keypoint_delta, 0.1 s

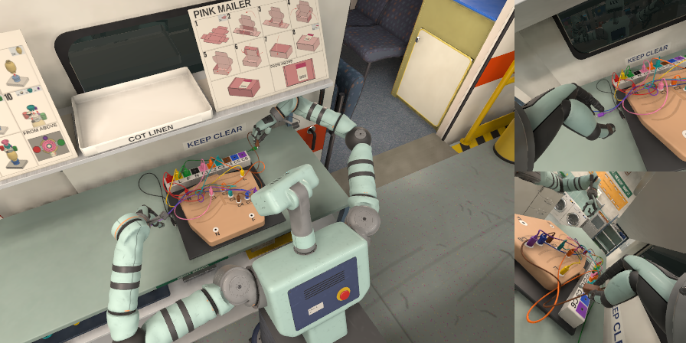R -18 944 957, -35 92 -16, -83 -38 -41, 2, tips 12 28 104, 14 47 105, 5 38 52. L -324 897 563, 33 91 26, 62 0 -79, 16, tips 13 -19 104, 13 -59 105, 5 -36 62. Base. Camera 1096, -1 76 65, 100 2 0

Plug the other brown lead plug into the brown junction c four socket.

R462504476477492539486497538t505525488i505475486m500500501 L500500500t500500500i500501500m500500500 B500500500
